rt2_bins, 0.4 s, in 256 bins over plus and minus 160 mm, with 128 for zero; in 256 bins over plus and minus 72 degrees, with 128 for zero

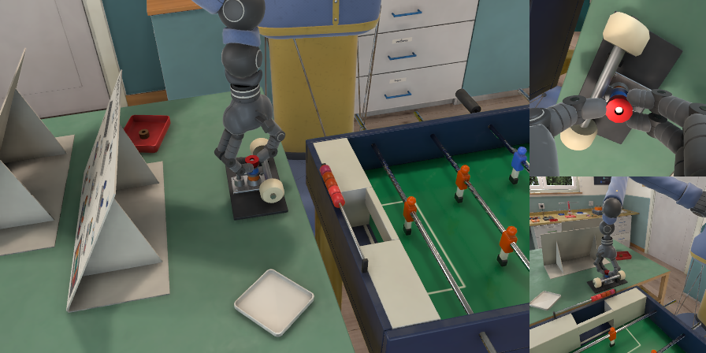R 748 -175 825, 0 1 -100, 56 -83 0, 21, tips 0 -23 158, 15 20 159, -15 21 160. Base. Camera 1699 -81 1576, -77 -6 -64, -2 100 -6

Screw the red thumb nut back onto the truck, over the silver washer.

0 130 128 128 128 128 53 245 128 130 127 128 127 128 128 126 127 128 128 128
